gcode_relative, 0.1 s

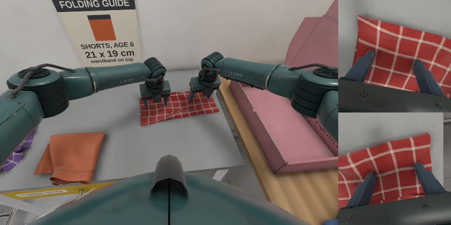R 634 -138 799, 24 4 -97, 20 -98 1, 70. L 590 58 799, 21 4 -98, 21 -98 0, 70. Base. Head 0 50. Camera 106 0 1313, 64 0 -76, 0 -100 0

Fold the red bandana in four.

T1 G91 G1 X0.0 Y0.0 Z-0.5
T2 G91 G1 X0.5 Y0.0 Z-0.7
